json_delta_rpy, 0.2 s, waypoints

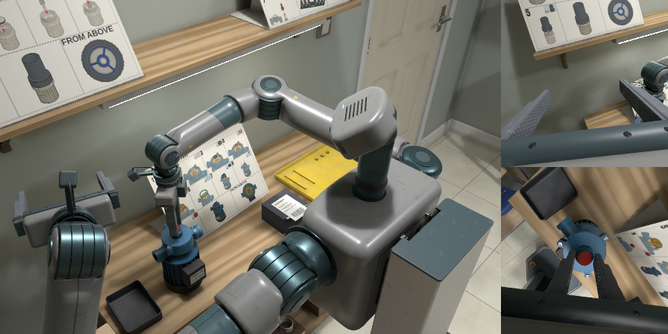R 515 200 1030, 0 0 -100, 69 -72 1, 34. L 411 480 1396, 92 -26 -28, -28 -96 -3, 128. Base. Camera -305 662 1939, 58 -54 -61, -68 -73 -1

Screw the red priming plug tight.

{"right": {"position": {"x": 0.3, "y": -0.2, "z": -0.2}, "rotation": {"roll": 0.0, "pitch": 0.0, "yaw": 2.0}}, "left": {"position": {"x": -0.1, "y": 0.6, "z": -0.2}, "rotation": {"roll": 0.1, "pitch": -0.1, "yaw": 0.0}}, "base": {"forward": -0.1, "left": -0.8, "turn_left": 0.0}}
